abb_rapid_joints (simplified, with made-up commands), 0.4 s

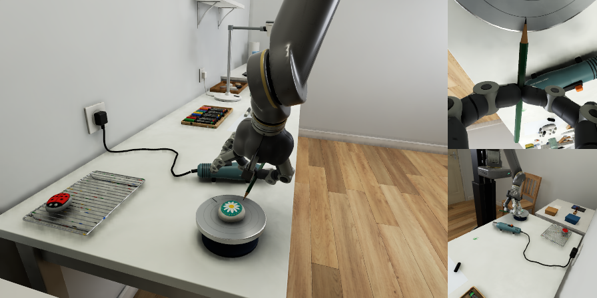R joints 47 47 36 132 89 -59 -76, 459 -220 85, 12 -48 -87, 97 -13 21, 0, tips 0 -14 158, 30 95 176, 0 8 160, -30 94 176. Torso joints 799. Camera 395 320 388, 23 -88 -41, -96 -27 3
MoveAbsJ [47.2,47.2,35.6,131.9,89.2,-58.6,-76.0], v10, fine, tool0;
g_MoveTo 0.0;
Set_thumb [0.0,-13.7,158.0];
Set_index [30.3,95.0,176.2];
Set_middle [0.0,7.9,160.1];
Set_ring [-30.3,94.4,176.1];
Set_torso [799.0];

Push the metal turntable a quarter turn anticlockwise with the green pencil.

MoveAbsJ [51.6,48.4,37.5,131.4,76.9,-54.3,-87.6], v100, fine, tool0;
Set_thumb [0.0,-5.8,153.6];
Set_index [30.3,95.5,176.0];
Set_middle [0.0,-5.0,152.0];
